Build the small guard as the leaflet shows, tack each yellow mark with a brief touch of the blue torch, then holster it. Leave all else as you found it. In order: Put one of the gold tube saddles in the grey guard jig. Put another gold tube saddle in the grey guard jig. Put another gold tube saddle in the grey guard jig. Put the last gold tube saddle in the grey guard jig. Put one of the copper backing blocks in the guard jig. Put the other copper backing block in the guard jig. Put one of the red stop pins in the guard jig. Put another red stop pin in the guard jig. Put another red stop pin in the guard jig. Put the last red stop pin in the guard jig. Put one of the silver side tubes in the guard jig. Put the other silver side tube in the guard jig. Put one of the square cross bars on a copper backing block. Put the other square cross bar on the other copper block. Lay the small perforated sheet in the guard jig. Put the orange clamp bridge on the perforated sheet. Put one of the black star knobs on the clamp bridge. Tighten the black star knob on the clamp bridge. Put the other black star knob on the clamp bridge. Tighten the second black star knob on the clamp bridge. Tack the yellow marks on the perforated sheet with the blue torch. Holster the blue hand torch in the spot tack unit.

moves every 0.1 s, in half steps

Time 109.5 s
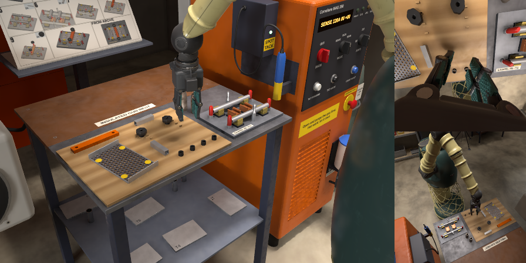C531 R490636502499600507595499532038e563487463

R427530451491460499500e467532546
R427530454493458500500e462536539
R435534457494460498500e460540536
R443536462495464497500
R462532475496474499500
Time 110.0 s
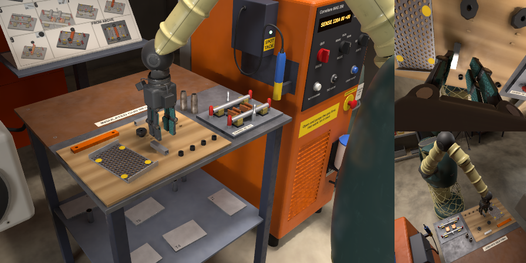C531 R472646490501600501577499564038e552497473

R478526486497484501500
R493514493497492501500
R497504498
hold
hold
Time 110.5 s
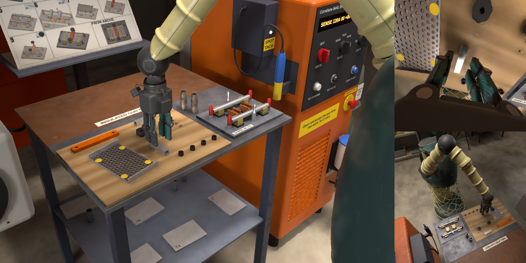C531 R470648489500600499574500568038e549501475

R501510498
R500520500
R500524500
R500522500500498500490
R500516500
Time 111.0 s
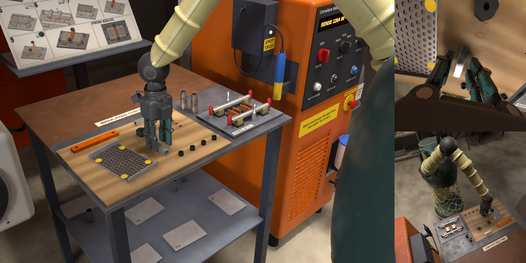C531 R470654489500600499573500568030e547503476

R500512500
hold
hold
R500498500502500501472
hold
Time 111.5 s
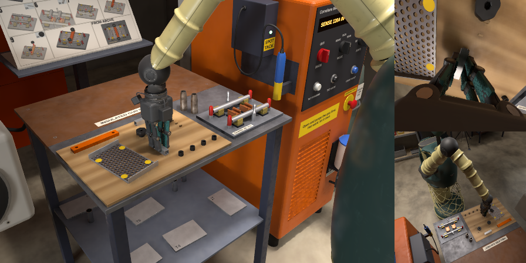C531 R470655489500600500573500568015e546504476

R501500498
hold
hold
hold
R505476503
